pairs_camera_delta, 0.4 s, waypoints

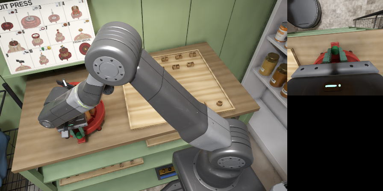R -273 162 865, 5 66 75, -97 22 -13, 24. Base. Camera 833, -5 -66 -75

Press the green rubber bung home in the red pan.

position x=+0 y=-1 z=-1 rotation rx=-0.1 ry=-0.1 rz=+0.0 grip=+13 | base forward=+0 left=+0 turn_left=+0.0
